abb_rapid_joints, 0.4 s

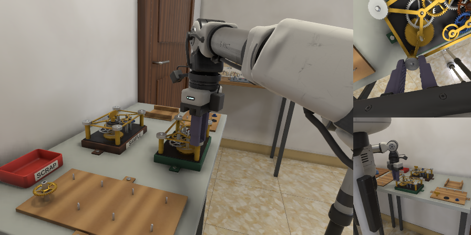R joints -78 100 71 137 70 95 134, 546 40 81, 1 0 -100, -26 -97 0, 23. Torso joints 525. Base. Camera 470 513 294, 25 -91 -33, -96 -29 6
MoveAbsJ [-78.0,99.9,71.1,137.0,69.9,95.3,133.5], vmax, fine, tool0;
g_MoveTo 23.1;
Set_torso [525.3];
Set_base [0.0,0.0,0.0];

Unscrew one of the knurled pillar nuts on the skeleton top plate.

MoveAbsJ [-79.2,103.1,72.2,136.9,68.3,91.9,111.3], vmax, fine, tool0;
g_MoveTo 12.0;
Set_base [-0.1,-0.1,0.0];
